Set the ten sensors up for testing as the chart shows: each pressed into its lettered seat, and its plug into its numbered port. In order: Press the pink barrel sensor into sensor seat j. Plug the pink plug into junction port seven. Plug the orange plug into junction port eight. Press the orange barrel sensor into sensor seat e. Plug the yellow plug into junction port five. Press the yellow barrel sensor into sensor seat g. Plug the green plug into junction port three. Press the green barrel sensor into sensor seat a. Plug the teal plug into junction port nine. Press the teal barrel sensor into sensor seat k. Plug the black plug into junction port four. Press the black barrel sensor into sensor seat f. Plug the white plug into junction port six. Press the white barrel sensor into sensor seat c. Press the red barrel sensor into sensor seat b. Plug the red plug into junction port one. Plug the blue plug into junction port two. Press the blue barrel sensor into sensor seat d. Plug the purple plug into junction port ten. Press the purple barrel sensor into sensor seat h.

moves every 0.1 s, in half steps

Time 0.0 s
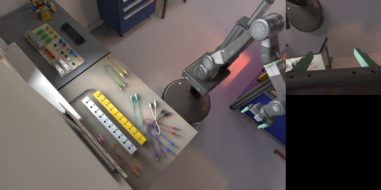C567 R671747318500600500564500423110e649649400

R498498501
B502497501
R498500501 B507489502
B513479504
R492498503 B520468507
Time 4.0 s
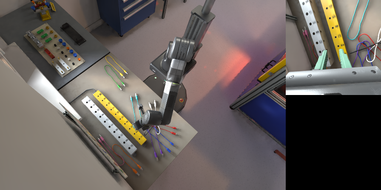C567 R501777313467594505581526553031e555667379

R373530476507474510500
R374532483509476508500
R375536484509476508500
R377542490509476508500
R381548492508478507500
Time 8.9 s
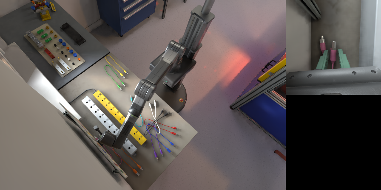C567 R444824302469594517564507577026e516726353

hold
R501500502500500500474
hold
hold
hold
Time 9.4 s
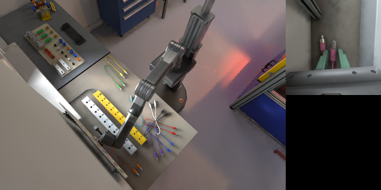C567 R444824302469594517564507577026e516726353

hold
hold
hold
R504490505497500502500
R507482510494500505500
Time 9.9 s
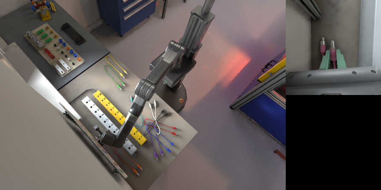C567 R444823303468594516564509577015e517725353

R512476513492500509500
R512474513490500510500
R512474513492500509500
R512474513492500509500
R518466504492500509500
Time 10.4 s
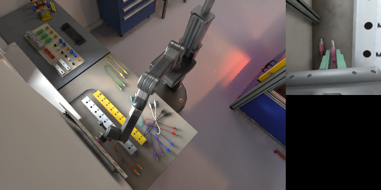C567 R447818305461592509563519576015e520712357

R524452492490500510500
R526444485490500510500
R526444485490500510500
R520458490492500506500
hold
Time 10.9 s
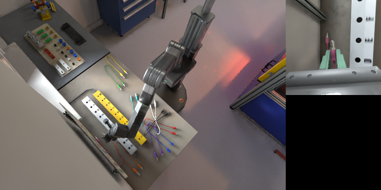C567 R454805302454589501560531574015e527700360

hold
hold
R502492503
R514468512
R528440524
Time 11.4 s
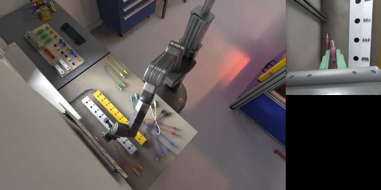C567 R455801303454589501560531574015e528697361

R538408534497500500500
R537388539494502499500
R526374541489506498500
R511370537485508496500
R499368528479508496500
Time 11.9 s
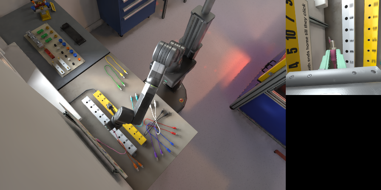C567 R461770312455589494564537568015e537675377

R491368522476506495500
R488366511474506495500
R487362502472504496500
R489362496470502497500
R491362494470500500500
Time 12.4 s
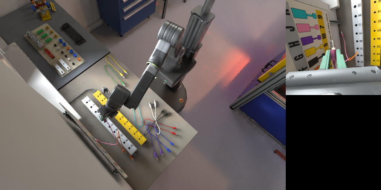C567 R458735313457586473567550554015e542661395

R494360492468498501500
R495360494468498501500
R497362500470496500500
R500362510471496502500
R502366529471496502500
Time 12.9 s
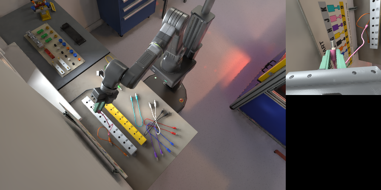C567 R457698314457575450565564540015e547654408

R503372548473498501500
R504386572476498498500
R506402591479500499500
R511424610482502496500
R516446616486504495500
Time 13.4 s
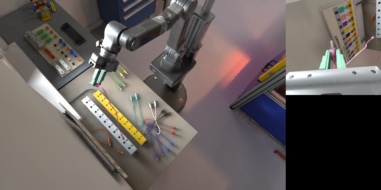C567 R459674333458565436566570528015e556648427

R517470605491504494500
R516486584494504495500
R511496547
hold
hold
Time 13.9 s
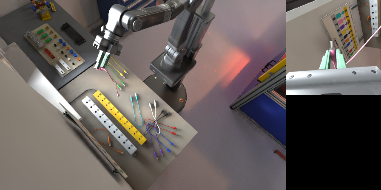C567 R462670350459563434569569523015e565646437

hold
hold
R501498502
R503500510499502498500
R509502541498504497500
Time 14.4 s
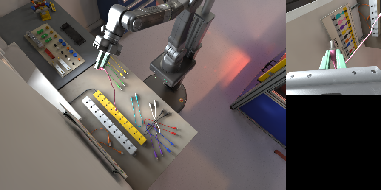C567 R462670351459563434569569522015e565646437

R518508574497506492500
R531524600496508488500
R537544608496508485500
R541568600495506481500
R540588585496506475500
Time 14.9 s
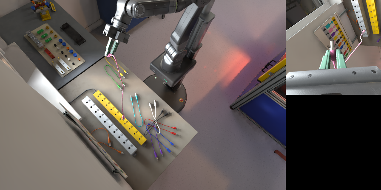C567 R470681377463565433579560514015e579646447

R534606565498506471500
R528618547499504468500
R521626531496502465500
R517630519495500464500
R514630509497500462500
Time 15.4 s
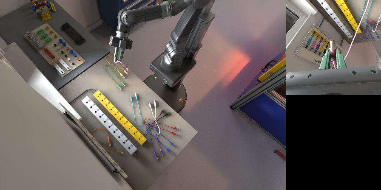C567 R477714387482571432594533510015e577646445

R507628500494500462500
R492624486488500461500
R472616473484500462500
R445600461481500469500
R425584454480500477500
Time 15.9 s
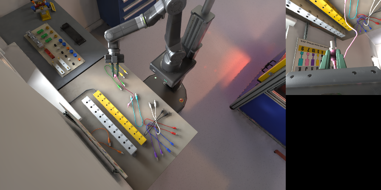C567 R471742382503565424600505508015e545649436

R413572448479500486500
R406564446478500491500
R403560445479500496500
R403562445480500500500
R407566447481502502500
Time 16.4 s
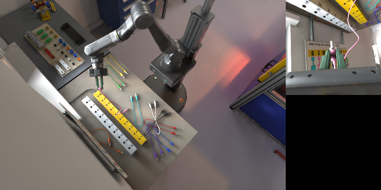C567 R446760368509549413600498509015e509666428

R414574450481502502500
R421582455481502502500
R429590459483502501500
R445602467486504501500
R463602475490504503500
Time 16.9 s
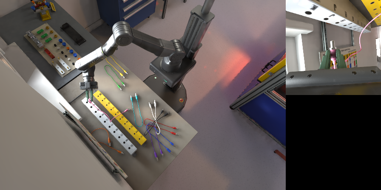C567 R425787355508534406600499508015e484693422

R483580488494502502500
R498552497
R503524500
hold
hold
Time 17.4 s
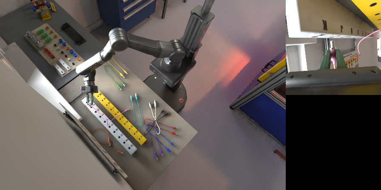C567 R424797355507533406600500508015e477704420

hold
hold
hold
R504496499
hold
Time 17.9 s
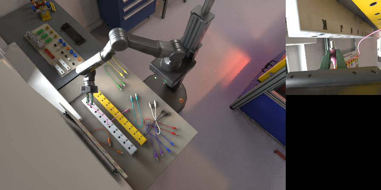C567 R424797354507533406600500508015e478703420

hold
hold
hold
hold
hold
hold
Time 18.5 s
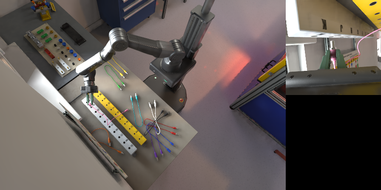C567 R424797354507533406600500508015e478703420

hold
hold
hold
hold
hold
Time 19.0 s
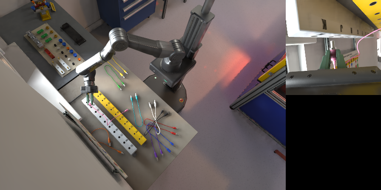C567 R424797354507533406600500508015e478703420

R502506499
R499512498501500502500
R499514498
R502512499
R504512499
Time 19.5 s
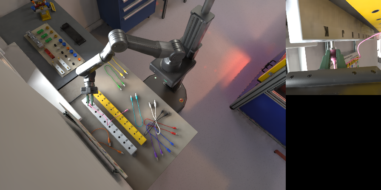C567 R423800354507533406600500508015e477705420

R503510500
R503506500
hold
hold
R503510500
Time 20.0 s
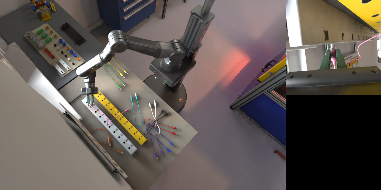C567 R423802354507533406600500508015e476707420

R503522500
R503520500
R501510502
hold
hold
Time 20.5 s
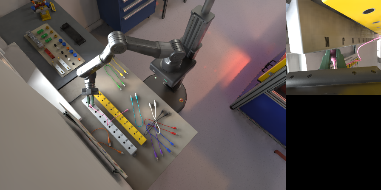C567 R423804354507533406600500508015e475709419

R503502500
R503496500
hold
hold
hold
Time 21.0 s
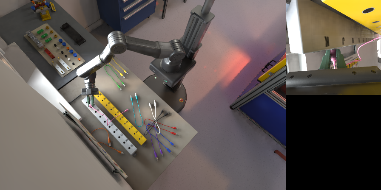C567 R423804354507533406600500508015e475709419

hold
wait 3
R501498502500500500515
R501500502500500500512
hold
hold
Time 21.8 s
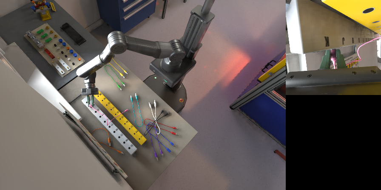C567 R423804354508533406600500508020e475709419

hold
hold
R504494505
R502478529
R501456554
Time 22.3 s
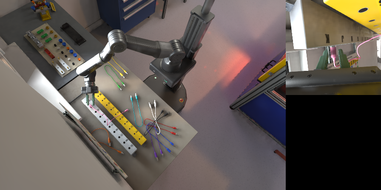C567 R423801358507533406600500508027e475707421

R507430572504500492500
R520412570508498481500
R548406547518498464500
R573410520526500448500
R589418505532504440500
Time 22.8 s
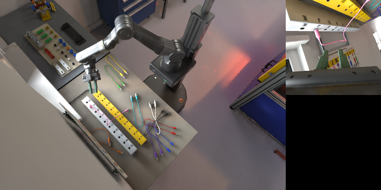C567 R431782370517541410597475506027e486688428

R592428505537506439500
R589440505541508441500
R584454504543510445500
R577472499546512448500
R568490496548514448500
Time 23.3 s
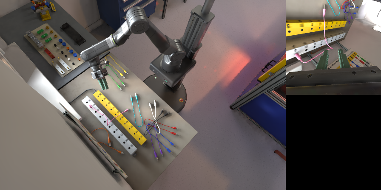C567 R455768372536560429568430476027e503671424

R560508492551514451500
R552522488553514454500
R544536482556516458500
R536548478558516464500
R532562473560516467500
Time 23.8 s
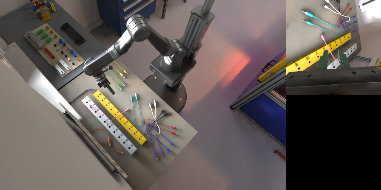C567 R466777368554572456533434432027e505673413

R529572468563516470500
R527580467563516474500
R527586467564518482500
R529592468566518488500
R527592469565516493500
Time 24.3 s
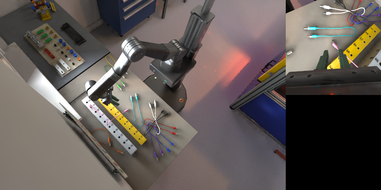C567 R473799359564577492511481402027e499689393

R521588479549512498500
R515576486528508501500
R508544497513504500500
hold
hold
